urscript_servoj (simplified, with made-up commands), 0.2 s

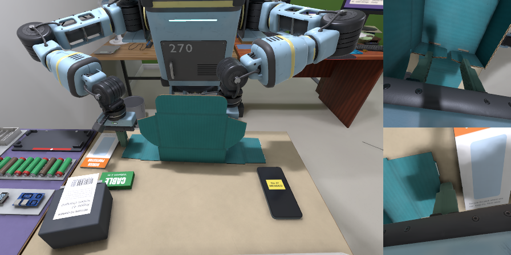R joints 106 51 -105 114 75 -73 67, 431 -242 813, 1 0 -100, -2 -100 0, 0. L joints 116 31 -105 109 86 -76 -12, 446 111 872, 1 0 -100, -100 1 -1, 51. Torso joints 426. Base. Camera 949 25 1293, -79 -4 -62, -4 100 -1
right: servoj([1.8527, 0.8982, -1.8293, 1.9979, 1.3145, -1.2757, 1.1735])
right: rq_move(255)
left: servoj([2.0201, 0.5358, -1.8378, 1.9071, 1.4939, -1.3246, -0.2060])
left: rq_move(136)
set_torso([0.426])
set_base([0.000, 0.000, 0.0000])

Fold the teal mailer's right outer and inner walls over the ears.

right: servoj([1.8624, 0.9337, -1.8067, 2.0381, 1.3183, -1.2533, 1.1730])
left: servoj([2.0071, 0.5373, -1.8498, 1.9120, 1.4781, -1.3137, -0.1949])
left: rq_move(133)
set_base([0.000, 0.000, 0.0001])
